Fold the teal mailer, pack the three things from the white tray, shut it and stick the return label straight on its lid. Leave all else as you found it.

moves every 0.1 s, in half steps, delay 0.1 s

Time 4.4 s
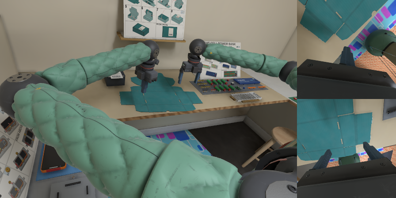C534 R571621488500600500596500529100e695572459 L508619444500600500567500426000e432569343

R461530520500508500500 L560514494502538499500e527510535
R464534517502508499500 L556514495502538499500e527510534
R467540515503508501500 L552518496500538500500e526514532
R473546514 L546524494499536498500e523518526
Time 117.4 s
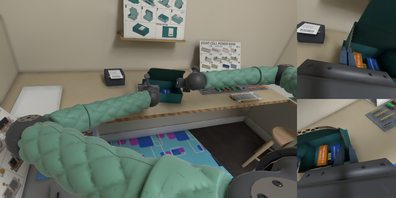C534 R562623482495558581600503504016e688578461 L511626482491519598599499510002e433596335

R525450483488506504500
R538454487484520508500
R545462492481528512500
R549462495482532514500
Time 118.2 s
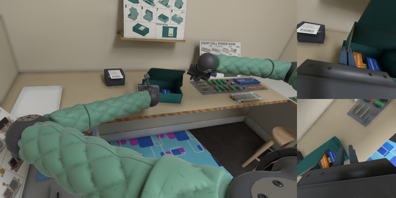C534 R577609479506573568596514477016e699572458 L510626482490519598599499510002e433596335

R501460511484530513540
R486458516484530513540e467490515
R476458519482532514540e458464520
R469460518482532514540e461448520
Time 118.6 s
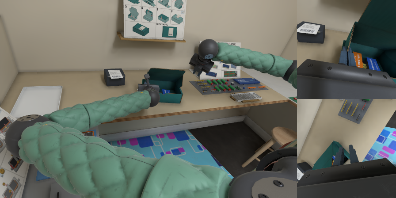C534 R580601481512582556586519453017e696570459 L510626482490519598599499510002e433596334

R466460518482532514532e460444519
R463468515483530515500e459444517
R461478511485530515500e458450515 Le505508504
R455484508482530514500e449472515
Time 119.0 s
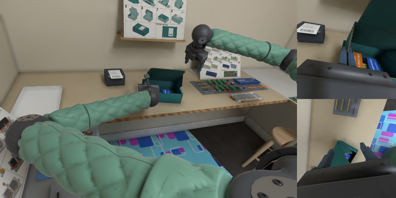C534 R572593486514591539568519429082e689557462 L510626482490519598599499510002e433596335

R450492504482530514500
R444504500483532515500
R440510497483532515500
R441510495482530514500
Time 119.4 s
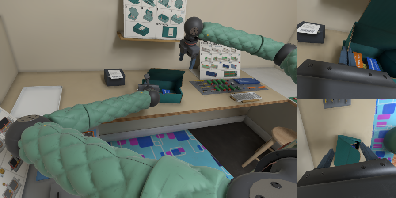C534 R563591488513596525550516415082e679554465 L510626482490519598599499510002e433596335

R441510495482530514500
R439510496485530515500
R439510496485530515500
R442512497484530513500
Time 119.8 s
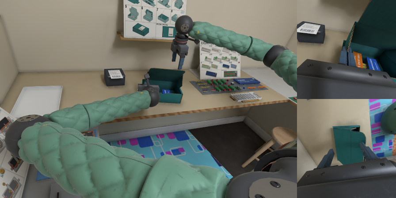C534 R548594487505599509525507403082e669558467 L510626482490519598599499510002e433596335

R456512494488522511500
R482514487494510505500
R497518481
R501518481
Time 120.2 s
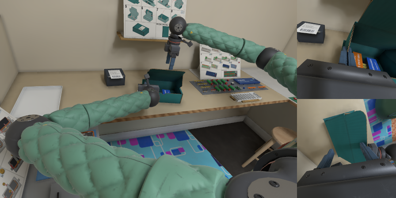C534 R540598486499600499509499400082e664562468 L510626482491519598599498510002e433596335

R501522484
R500526487
R499530489
R501530493
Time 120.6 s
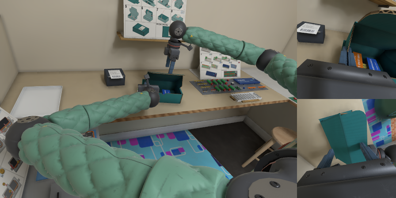C534 R540602484499600498509499400082e664564468 L510626482491518598599498510002e433597334

R500526496
R499524498
R499524498503500501495
R500524500
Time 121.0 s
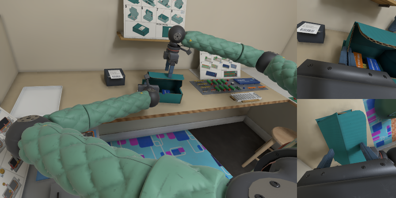C534 R540607483499600498509498400082e665567468 L510626482490519598599499510002e433596335

R499522503503500501494
R498522501e491508500
R499518503504500500493
R500516504509500500500
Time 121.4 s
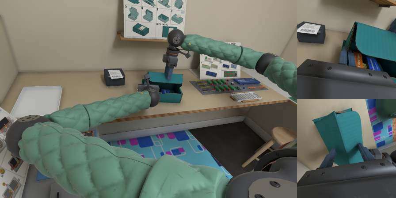C534 R540612484498600498509498400071e665568468 L510626482490519598599499511002e433596335

R499512507514500502492
R499510507522500502500
R499508507526500502491
R500504509528500501500
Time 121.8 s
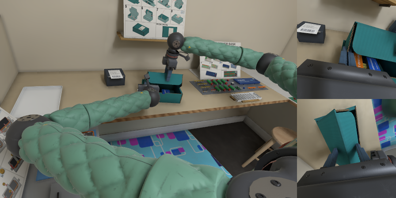C534 R539615485498600507509508401056e666568467 L510626482490519598599499511002e433596335

R498504505522498502500
R499502503
R501500502504500500500
hold
